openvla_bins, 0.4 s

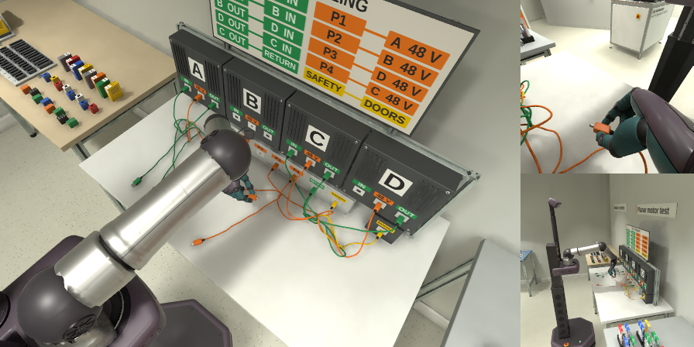R -31 71 962, 53 58 61, -24 80 -55, 4, tips 16 33 124, 16 59 125, 7 45 63, -10 43 56, -22 42 51. Base. Camera 1760, 3 -56 -83

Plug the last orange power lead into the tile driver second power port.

125 107 136 129 107 95 0 128 128 128 128 128 128 128 128 128 128 128 128 128 128 128 128 128 128
